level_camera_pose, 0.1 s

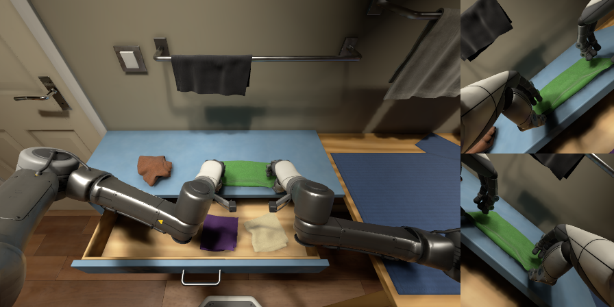R 148 557 387, -6 94 33, -15 -33 93, 32, tips 15 27 134, 25 75 135, 7 75 135, -11 76 132. L -40 555 386, 5 94 33, -14 33 -93, 29, tips 15 -28 134, 25 -74 135, 6 -74 136, -11 -74 131. Base. Head 0 47. Camera 1412, 0 73 68, 100 0 0
R537639347494594533485467593032t500500500i500500500m500500500r500500500 L490639347505594533486533407029t500500500i500500500m500500500r500500500 B500500500 E500500

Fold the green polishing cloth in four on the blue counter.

R537636347494595530485469594040t499495500i500505500m500505500r500505500 L490636347505595530486530406035t499504500i500496500m500496500r500496500 E499500
